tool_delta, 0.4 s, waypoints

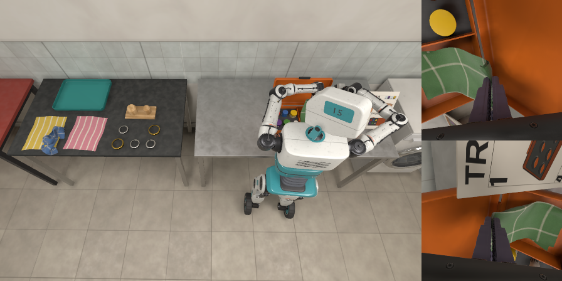R 836 1344 1092, -25 88 40, -1 41 -91, 4. L 744 1344 1093, 27 88 39, 1 -40 91, 4. Base. Camera 1530, -1 87 48, 100 1 0

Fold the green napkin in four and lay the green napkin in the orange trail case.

R501514513500500500502 L507485512500500500501 B500500500
